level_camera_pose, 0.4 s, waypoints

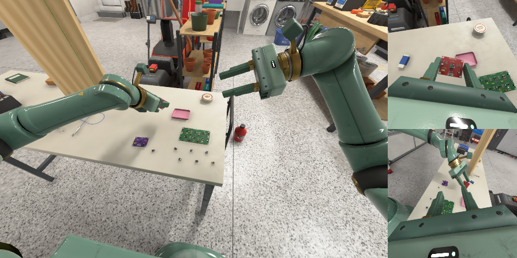R 82 196 318, -92 38 8, -10 -43 90, 43. L -134 342 437, 30 66 69, 84 16 -52, 54. Camera 450, 0 76 65, 100 0 0
R521549330408538508490457590043 L467585359530566569584516448054

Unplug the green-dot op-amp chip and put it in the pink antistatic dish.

R506557340418557493467463587018 L476581349543565563566525429044
